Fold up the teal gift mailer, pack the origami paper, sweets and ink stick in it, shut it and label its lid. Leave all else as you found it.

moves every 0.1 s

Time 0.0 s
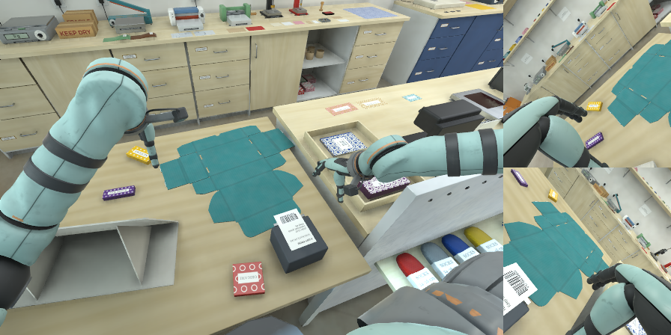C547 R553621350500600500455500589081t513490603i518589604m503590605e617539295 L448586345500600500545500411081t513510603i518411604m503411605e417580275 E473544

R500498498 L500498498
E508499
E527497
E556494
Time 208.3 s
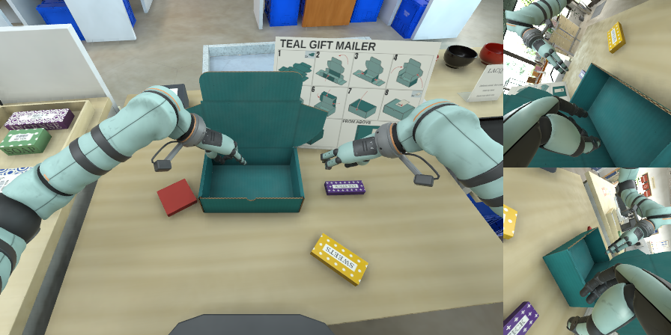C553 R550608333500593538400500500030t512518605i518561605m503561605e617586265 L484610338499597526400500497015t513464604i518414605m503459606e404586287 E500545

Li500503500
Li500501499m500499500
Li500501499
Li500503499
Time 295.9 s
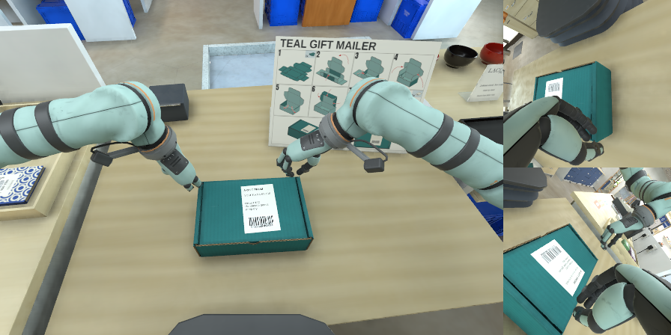C553 R523604325501599510400501498009t513530603i518550605m504552605e607576285 L464607322480589541421461547012t513473605i518448605m503448606e390559287 E500545

R480503496497498500500 L512499490496486491500
R481503496497498500500i500501500e483508509 L512499490496485491500
R481504496497498500500 L512499489496485490500
R482505496497499501500 L512500489496486490500
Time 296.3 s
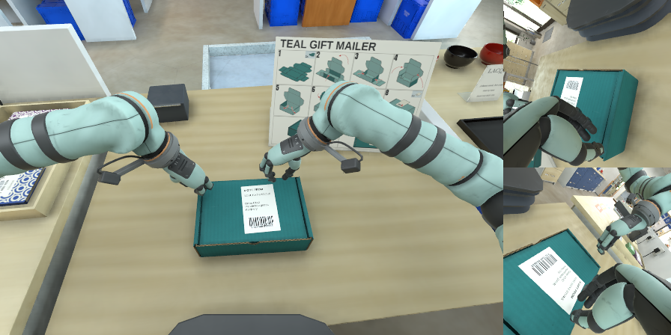C553 R514606323500600505400501495013t513527605i518552605m503553605e599578290 L469607317485594531407476529013t513473605i518448605m503448606e389561285 E500545

R484505496497499501500 L512500490496486491500
R487506497497499500500 L512499490496485491500
R489507498498499500500 L512499490496485491500
R490507498499499500500 L512500490496486491500e498513495
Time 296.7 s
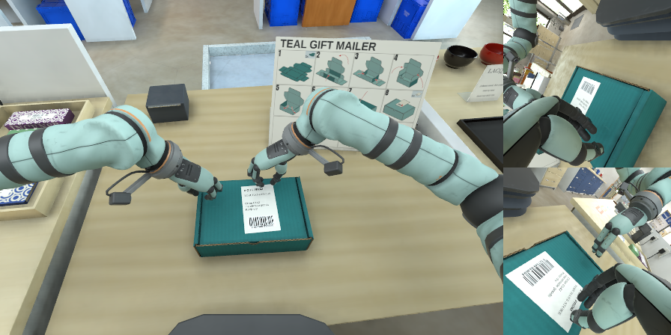C553 R508610323500600501400500493013t513527605i518552605m503553605e594580292 L475608313492597522401491507013t513474605i518448605m503448606e387564283 E500545

R494508498 L512503490496486491500e499516494
R498508498 L510506491497488492500
R500508499 L506514494498493496500
R501508499 L502520497
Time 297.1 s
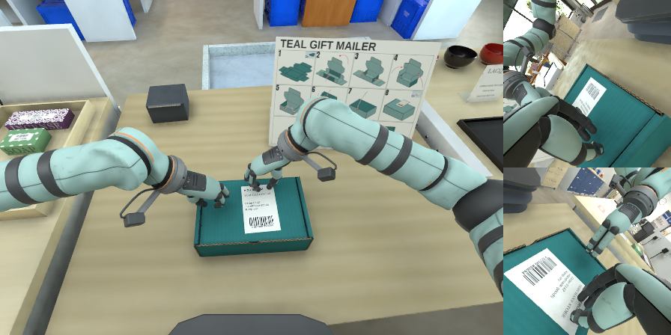C553 R507614322500600500400500493013t513527605i518552605m503553605e592583292 L478613310498599517400499493013t513474605i518448605m503448606e387571281 E500545

R501506499 L501518499
R500504499 L500513499
R500502499 L500506499
L499505499500500500500
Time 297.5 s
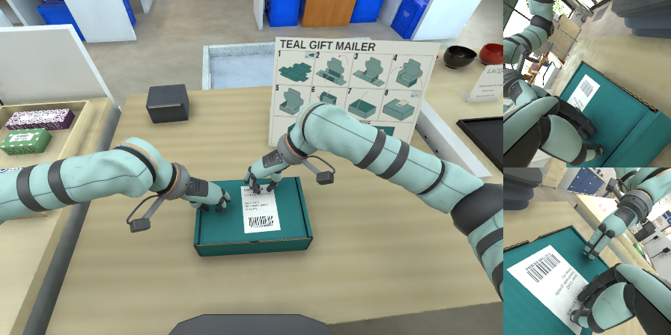C553 R507616323500600501400500493013t513527605i518552605m503553605e592585291 L479617311498599517400500493013t512474605i517449605m503448606e387574280 E500545

hold
Li500498501
hold
R500501500t499500500
R500503499
R500503496
R501503492 Lt502500500i501497502
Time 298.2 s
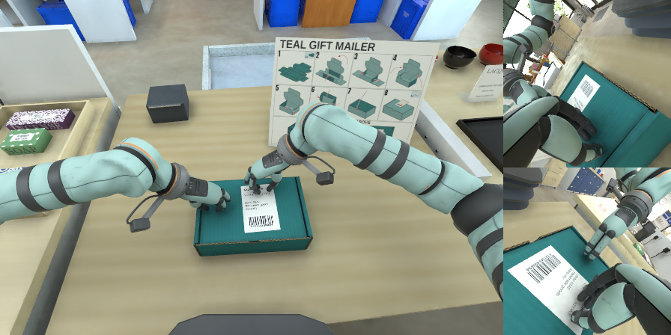C553 R507616322500600501400500493013t511527605i518552605m503552605e592585292 L479617311499599517400500493013t512474605i517449605m503448606e387575280 E500545

R501504488t501499500
R501504484t503499500
R502504481t505499500 Li501496501
R502504479 Li501495501
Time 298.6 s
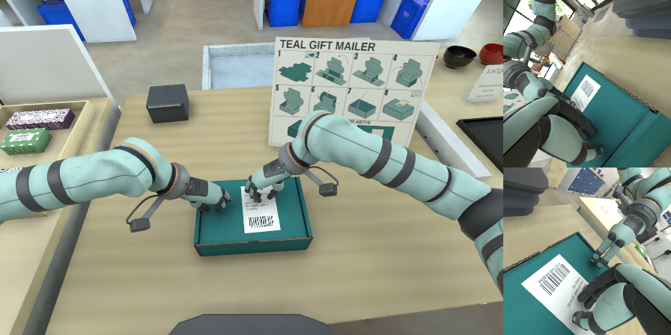C553 R507617316500600501400500493012t511527604i517551605m503551605e595585289 L479617311499599517400501493012t513474605i518450605m503448606e387575280 E500545

R502503476 Li501494501
R502504473i500502501 Lt499500500
R502503474t502499501
R501503477e504507492
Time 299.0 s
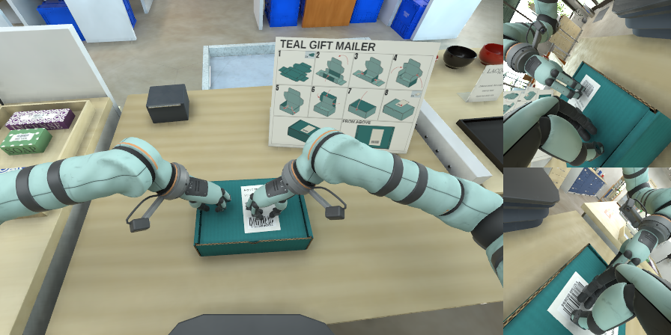C553 R508617305500600501400500493012t513527604i517551605m503551605e599587286 L479617311499599517400500493012t513473604i518449605m503448606e387575280 E500545

R496501485t500499501i501503501m501502501 Li501494502
R489499494
R486501498t501500500i501502500m500501500
R486503500 Li501493502
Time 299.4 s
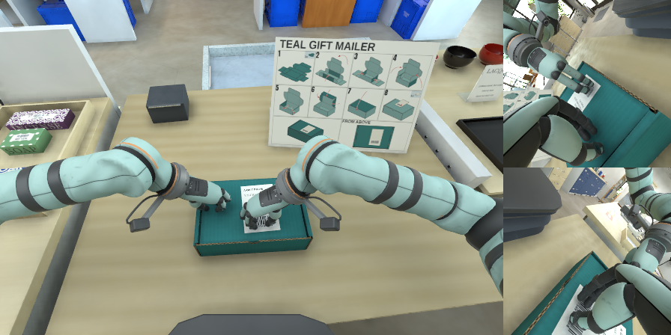C553 R504617302500600501400500493016t513524605i518553606m504553605e596588287 L478617311499599517400500493012t513473604i518449605m503448606e387575280 E500545

R491503509m499500500 Lt499501500
R496503518t500505499i499499500
R497503525t497506499 Li501492502
R498502527t496504499
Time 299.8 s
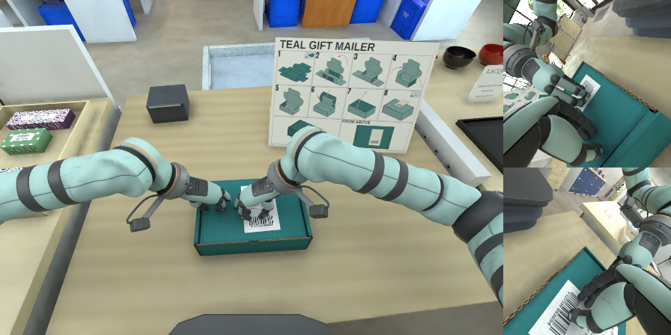C553 R502617309501600500400501493013t517527604i518553606m503553605e592587291 L479617311499599517400501493013t512474605i518449605m503448606e387575280 E500545

R499502527500500501500t495502500
R499502527t495500500 Li501492502
R499502525t497499500 Lt500499500i501492502
R499502522t497497500i500502500e490502504
